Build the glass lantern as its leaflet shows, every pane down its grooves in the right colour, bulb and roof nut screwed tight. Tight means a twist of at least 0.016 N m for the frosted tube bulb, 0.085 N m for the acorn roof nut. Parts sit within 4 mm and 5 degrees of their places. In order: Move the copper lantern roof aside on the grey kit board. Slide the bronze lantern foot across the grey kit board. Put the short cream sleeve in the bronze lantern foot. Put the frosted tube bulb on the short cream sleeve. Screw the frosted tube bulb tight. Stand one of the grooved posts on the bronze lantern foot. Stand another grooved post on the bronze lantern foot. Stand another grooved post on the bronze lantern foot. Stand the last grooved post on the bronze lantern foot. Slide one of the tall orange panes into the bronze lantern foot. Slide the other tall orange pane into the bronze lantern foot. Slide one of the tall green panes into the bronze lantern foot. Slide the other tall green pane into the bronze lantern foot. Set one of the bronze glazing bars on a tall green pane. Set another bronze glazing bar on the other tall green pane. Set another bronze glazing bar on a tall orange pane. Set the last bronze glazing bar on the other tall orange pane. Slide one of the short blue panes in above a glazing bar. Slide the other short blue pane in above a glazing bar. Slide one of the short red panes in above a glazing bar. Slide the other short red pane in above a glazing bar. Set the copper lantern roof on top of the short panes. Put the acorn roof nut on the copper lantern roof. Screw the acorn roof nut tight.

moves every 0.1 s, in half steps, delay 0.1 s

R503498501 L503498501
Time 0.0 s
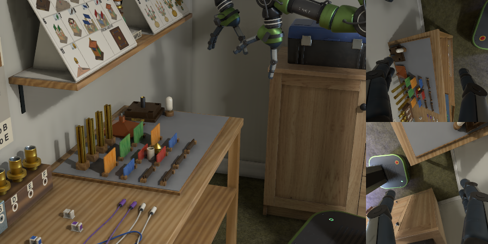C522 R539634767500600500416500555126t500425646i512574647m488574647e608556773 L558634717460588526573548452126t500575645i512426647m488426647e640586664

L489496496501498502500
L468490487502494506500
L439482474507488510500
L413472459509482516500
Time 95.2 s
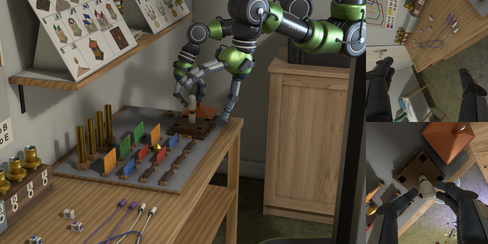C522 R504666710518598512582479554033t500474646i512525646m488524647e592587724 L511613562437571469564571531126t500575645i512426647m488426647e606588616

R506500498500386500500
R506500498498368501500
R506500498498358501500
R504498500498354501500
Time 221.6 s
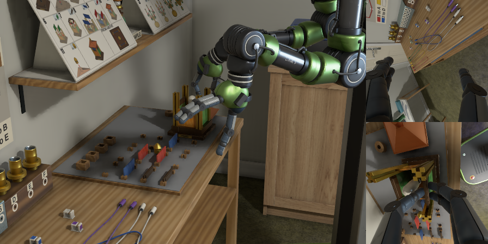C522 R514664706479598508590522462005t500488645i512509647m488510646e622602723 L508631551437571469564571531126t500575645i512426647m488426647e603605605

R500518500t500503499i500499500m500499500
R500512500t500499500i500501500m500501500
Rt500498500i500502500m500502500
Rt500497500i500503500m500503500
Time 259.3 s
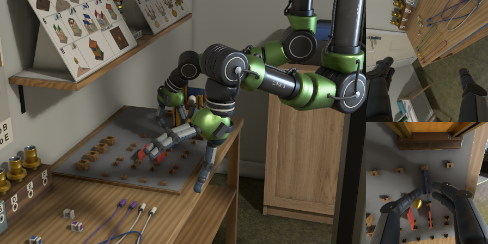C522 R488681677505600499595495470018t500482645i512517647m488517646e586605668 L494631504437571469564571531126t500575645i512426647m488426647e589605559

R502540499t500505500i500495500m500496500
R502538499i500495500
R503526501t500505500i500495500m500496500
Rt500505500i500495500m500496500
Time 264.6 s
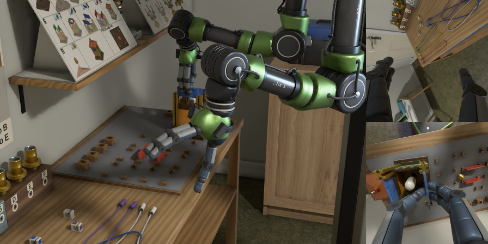C522 R500653701497600492461492408000t500492645i512507647m488509646e579605669 L494631505437571469564571531126t500575645i512426647m488426647e589605559

R503538501
R503538501t500506498i500494498m500495499
R502528499t500502499i500498499m500498499
Rt500499500i500501500m500501500
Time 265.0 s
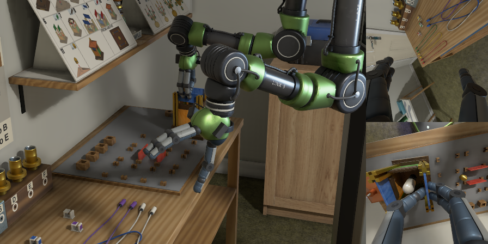C522 R500658701497600492461492408000t500491645i512507647m488509646e579605669 L494631505437571469564571531126t500575645i512426647m488426647e589605559

R502506499t500498500i500502500m500502500
Rt500497500i500503500m500504500
R503502501t500496500i500504500m500504500
Rt500495500i500506500m500505500
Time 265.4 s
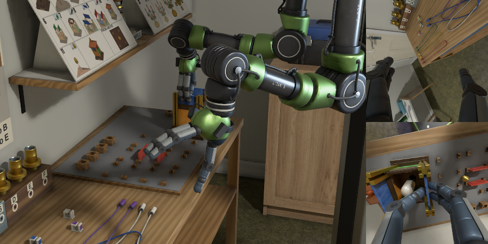C522 R500660701497600492461492408004t500489645i512510647m488511646e579605669 L494631504437571469564571531126t500575645i512426647m488426647e589605559

Rm500503500
Ri500503500
R502488499
R502470499
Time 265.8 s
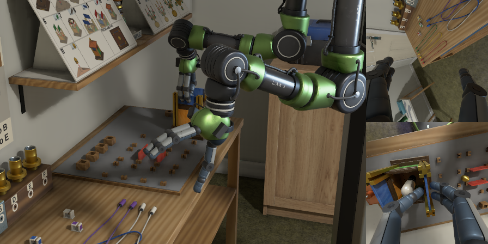C522 R500660701497600492461492408013t500485645i512515647m488515646e579605669 L494631505437571469564571531126t500575645i512426647m488426647e589605559

R498458494500494500500t500497500i500502499m500502500
R490454487502486499500
R478464470502470499500t500498500i500502500
R464482452502452499500
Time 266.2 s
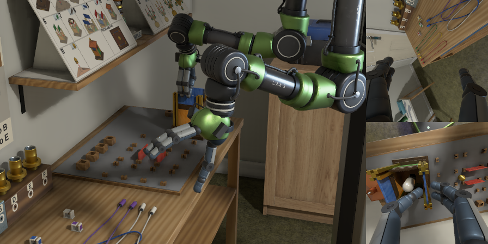C522 R500655700497600492463492407016t500483646i512516646m488516646e579605669 L494631505437571469564571531126t500575645i512426647m488426647e589605559

R453506436503434501500
R443526422503422501500
R438542416503414501500
R434550413500410500500
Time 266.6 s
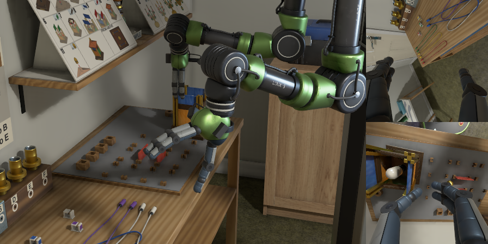C522 R492654690500600494496494400018t500482646i512517647m488517646e577605669 L494631505437571469564571531126t500575645i512426647m488426647e589605559

R433554411500408500500
R433556411499408503500
R433556411499408503500
R434558413499408503500
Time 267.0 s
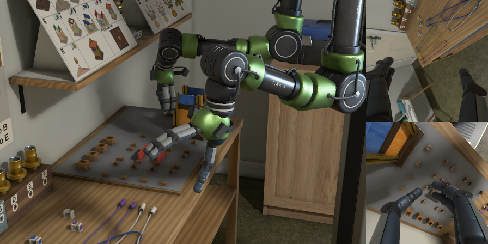C522 R480663676504600496547494412018t500482646i512517647m488517646e573605668 L494631504437571469564571531126t500575645i512426647m488426647e589605559

R435560415499410503500
R439562420497414503500
R449558433497430503500
R464552452497450503500
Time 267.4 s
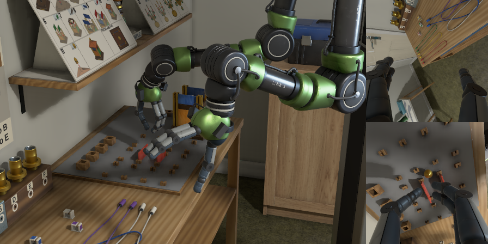C522 R469673661506600498585494448018t500482646i512517647m488517646e566604666 L494631504437571469564571531126t500575645i512426647m488426647e589605559

R479538472499470503500
R492522486499484503500
hold
hold
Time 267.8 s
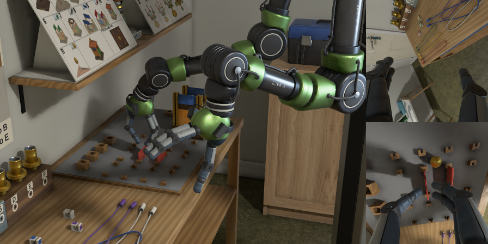C522 R464681655506600499595494469018t500482646i512517647m488517646e561603664 L494631504437571469564571531126t500575645i512426647m488426647e589605559

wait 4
R501498502
hold
hold
R501514502
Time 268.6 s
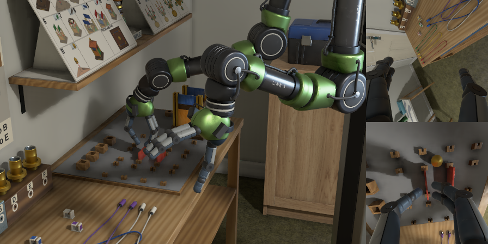C522 R464681655505600499595495470018t500482646i512517647m488517646e561603664 L494631504437571469564571531126t500575645i512426647m488426647e589605559

R501530502t500504500i500495500m500496500
R501540502t500505500
R502540499t500505500i500494500m500496500
R502528499t500505500i500494500m500495500
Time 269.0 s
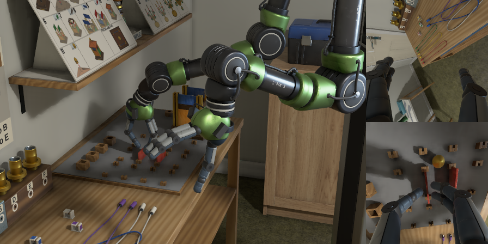C522 R464685655505600499595495469013t500485646i512514647m488515646e559602664 L494631504437571469564571531126t500575645i512426647m488426647e589605559

Rt500505500i500494500
Rt500505500i500494500m500496500
Rt500505500i500494500m500495500
Rt500501500i500499499m500495500
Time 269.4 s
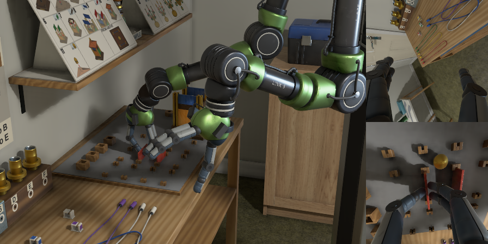C522 R464689655505600499595495470002t500490646i512509647m488510646e558602664 L494631504437571469564571531126t500575645i512426647m488426647e589605559

Rt500502499i500497499m500499500
Rt500505498i500495498m500498499
Rt500509496i500492497m500496497
Rt500510495i500491496m500494497
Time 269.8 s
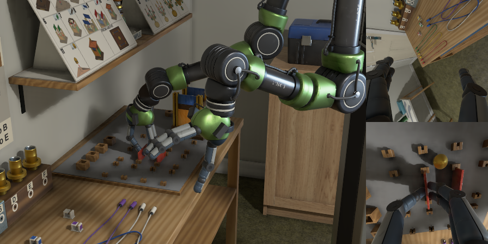C522 R464689655505600499595495470001t500490646i512508647m488509647e558602664 L494631504437571469564571531126t500575645i512426647m488426647e589605559

Ri500491496
Rt500509496
hold
R503488501
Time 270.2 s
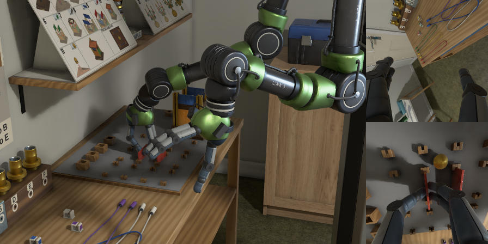C522 R464689655505600499595495469000t500492645i512508647m488509646e558602664 L494631504437571469564571531126t500575645i512426647m488426647e589605559

R503468501
R504444505
R510422509498500501500
R519398518496502500500
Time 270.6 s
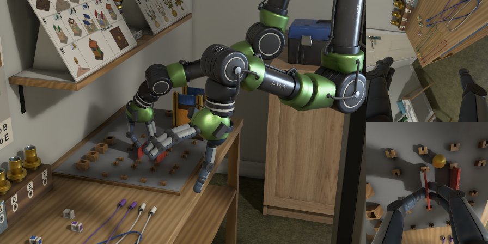C522 R464684655505600499595495469000t500492645i512508647m488509646e560603664 L494631504437571469564571531126t500575645i512426647m488426647e589605559

R528376525496504500500
R533362531493504499500
R537360534493504499500
R536372532495504498500
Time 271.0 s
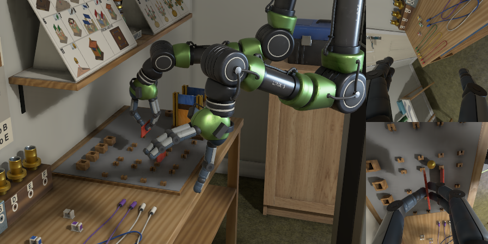C522 R468665658504600496595495468000t500492645i512508647m488509646e568604666 L494631504437571469564571531126t500575645i512426647m488426647e589605559

R530394529496504500500
R521426519
hold
R506484504
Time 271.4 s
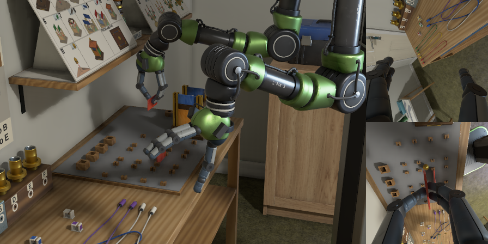C522 R472647663504600493594494466000t500492645i512508647m488509646e572605667 L494631504437571469564571531126t500575645i512426647m488426647e589605559

R503494501
hold
hold
hold
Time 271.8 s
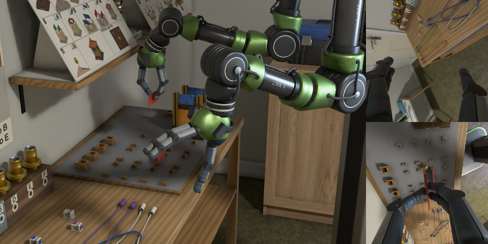C522 R473645663504600493594494466000t500492645i512508647m488509646e572605667 L494631504437571469564571531126t500575645i512426647m488426647e589605559

B497493500
B493480500
B488467500
B485456500
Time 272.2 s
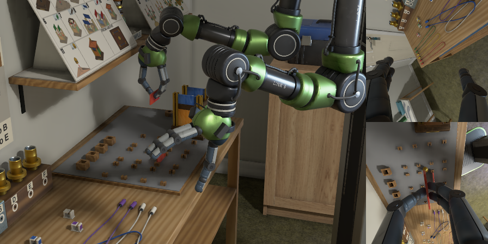C522 R474644667504600494594494466000t500492645i512508647m488509646e573605671 L495632508437571469564570532126t500575645i512426647m488426647e590605562

B482448500
Rt500508497m500493497 B480444500
B480446500
B483451500
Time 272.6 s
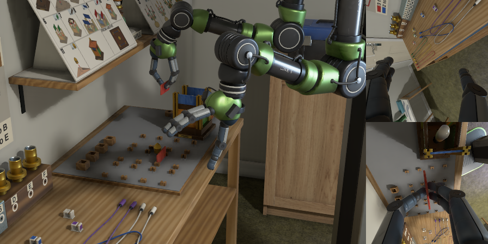C522 R482645693504600492594493466000t500492645i512508647m488509646e580605693 L503631534437571469564571531126t500575645i512426647m488426647e597605584

B486459500
B489469501
B494483500
hold
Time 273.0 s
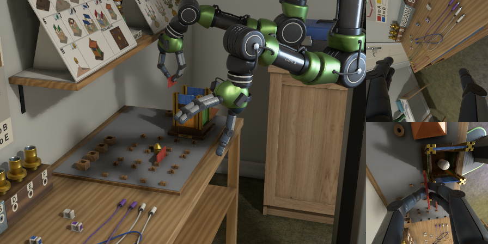C522 R487645709504600492594493466000t500492645i512508647m488509646e586605712 L508631550437571468563571531126t500575645i512426647m488426647e602605603

hold
hold
hold
hold
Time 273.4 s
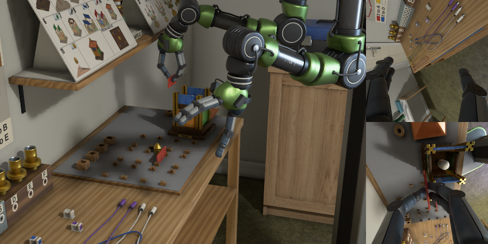C522 R487645708504600493594494466000t500492645i512508647m488509646e586605713 L508632549437571469564570532126t500575645i512426647m488426647e603605604

hold
hold
hold
hold
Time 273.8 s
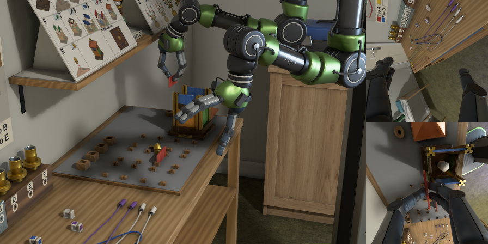C522 R487645709504600493594494466000t500492645i512508647m488509646e586605713 L508631550437571469564571531126t500575645i512426647m488426647e603605604

R516506511498502501500
R530512524496504500500
R538516534494506501500
R538516532494506501500
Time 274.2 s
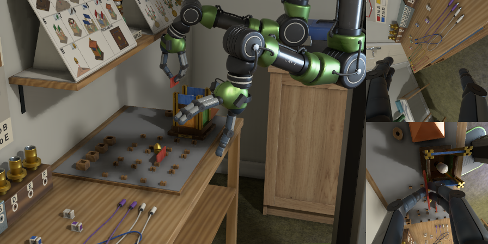C522 R490646711504600491593493465000t500492645i512508647m488509646e588605713 L508631550437571469564570531126t500575645i512426647m488426647e603605604

R525510522
hold
hold
hold
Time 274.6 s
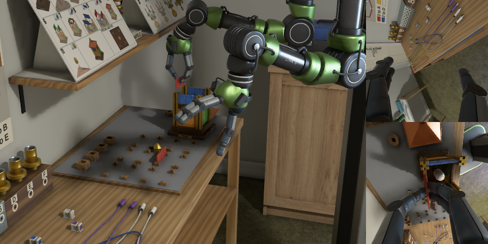C522 R493648715504599489593493463000t500492645i512508647m488509646e593605714 L508631550437571469564571531126t500575645i512426647m488426647e603605604

hold
hold
hold
hold
R503498501
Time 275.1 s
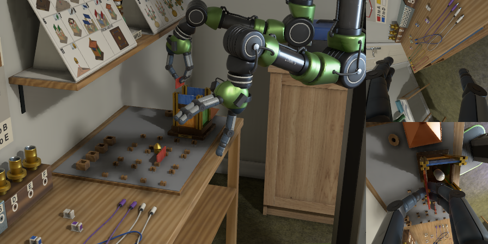C522 R493648715504599489593492463000t500492645i512508647m488509646e593605714 L508631550437571469564571531126t500575645i512426647m488426647e603605604

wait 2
R504504500501502502500
R504508500502504504500
R504510500
R504510500
R503508503
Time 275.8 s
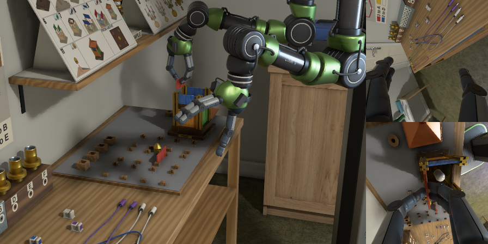C522 R494649715502599489592494461000t500492645i512508647m488509646e594605714 L508631550437571469564571531126t500575645i512426647m488426647e603605604

R504508505
R502508506
R503510503504500498500
R501510497510500498500
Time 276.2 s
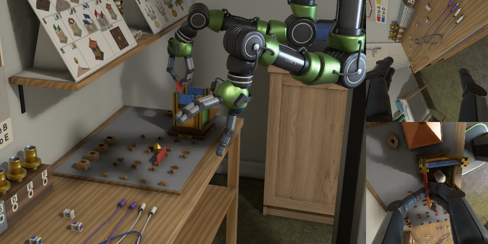C522 R494651715502599490592494461000t500492645i512508647m488509646e595605714 L508631550437571469564571531126t500575645i512426647m488426647e603605604

R499510492515500495500
R497506493514500496500
hold
R502500499504500498500
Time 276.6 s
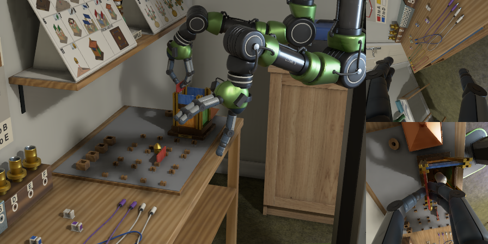C522 R494652714504600496592495461000t500492645i512508647m488509646e594605713 L508631550437571469564571531126t500575645i512426647m488426647e603605604

hold
hold
hold
R503514501
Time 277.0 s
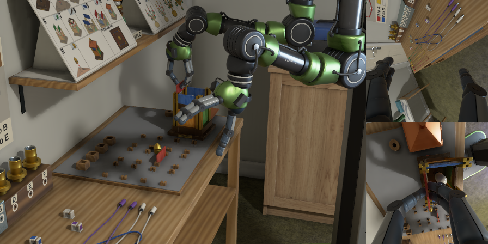C522 R494653714505600498592495461000t500492645i512508647m488509646e593605713 L508631550437571469564571531126t500575645i512426647m488426647e603605604

R503528501
R503540501
R501540502t500506498i500494498m500494498
R503530501t500502499i500498499m500498499
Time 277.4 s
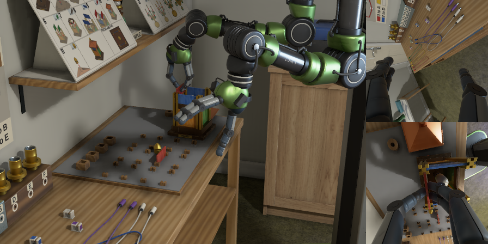C522 R494656714505600498592494461000t500492645i512508647m488509646e594605713 L508631550437571469564571531126t500575645i512426647m488426647e603605604

Rt500499500i500501500m500501500
Rt500498500i500502500m500502500
Rt500497500i500503500m500504500
Rt500496500i500504500m500505500
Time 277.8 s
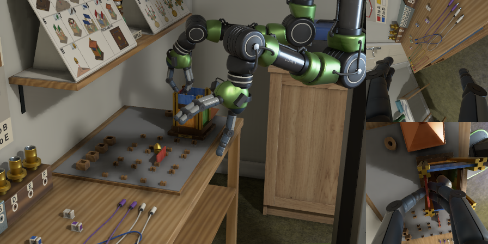C522 R494660714505600498592495461002t500490646i512509647m488510646e594605713 L508631550437571469564571531126t500575645i512426647m488426647e603605604

R500500500t500494500i500506500m500505500
Rm500503500
Rt500497500i500503499
R503488501
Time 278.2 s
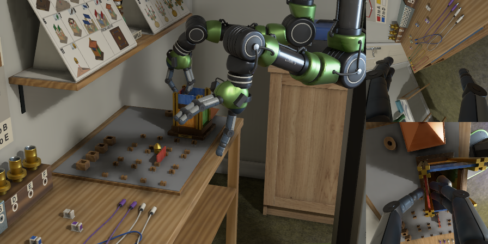C522 R494660714505600498592495461013t500485646i512514647m488515646e594605713 L508631550437571469564571531126t500575645i512426647m488426647e603605604

R503472501
R500458496t500498500i500502500m500502500
R496452486
R490456463501498502500
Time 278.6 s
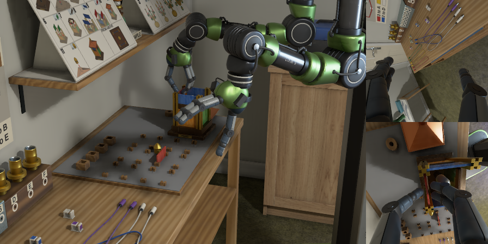C522 R494657714505600498592495461015t500483646i512515646m488515646e594605713 L508631550437571469564571531126t500575645i512426647m488426647e603605604

R482468434502496504500
R476490408502494504500
R472512390501494502500
R474534380500494500500
